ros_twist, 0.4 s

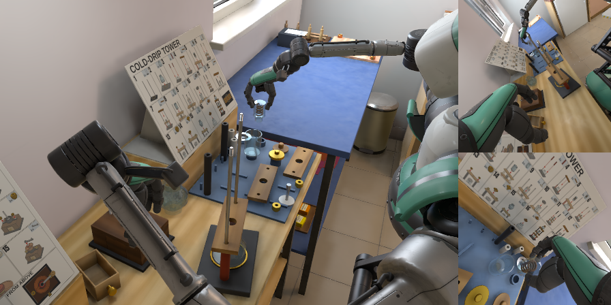R 540 -424 975, 0 -14 -99, 100 1 0, 31, tips 15 23 124, 24 69 126, 6 69 125, -10 41 57, -22 41 52. L 490 298 1100, 0 0 -100, -21 98 0, 66, tips 15 -6 124, 24 -86 125, 6 -87 126, -10 -40 66, -21 -39 60. Base. Camera 186 704 1565, 31 -78 -55, -92 -40 4

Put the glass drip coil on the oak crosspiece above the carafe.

right_twist: {linear: {x: -0.021, y: 0.151, z: 0.165}, angular: {x: 0.00, y: 0.01, z: 0.02}}
right_gripper: {position: 0.017}
right_thumb: {thumb_x: 0.000, thumb_y: 0.000, thumb_z: 0.000}
right_index: {index_x: 0.000, index_y: 0.000, index_z: 0.000}
right_middle: {middle_x: 0.000, middle_y: 0.000, middle_z: 0.000}
right_ring: {ring_x: -0.002, ring_y: 0.006, ring_z: -0.004}
right_little: {little_x: -0.001, little_y: 0.002, little_z: -0.002}
left_twist: {linear: {x: 0.000, y: 0.000, z: 0.000}, angular: {x: 0.00, y: 0.00, z: 0.00}}
left_gripper: {position: 0.066}
left_thumb: {thumb_x: 0.000, thumb_y: 0.000, thumb_z: 0.000}
left_index: {index_x: 0.000, index_y: 0.000, index_z: 0.000}
left_middle: {middle_x: 0.000, middle_y: 0.000, middle_z: 0.000}
left_ring: {ring_x: 0.000, ring_y: 0.000, ring_z: 0.000}
left_little: {little_x: 0.000, little_y: 0.000, little_z: 0.000}
cmd_vel: {linear: {x: 0.000, y: 0.000}, angular: {z: 0.000}}
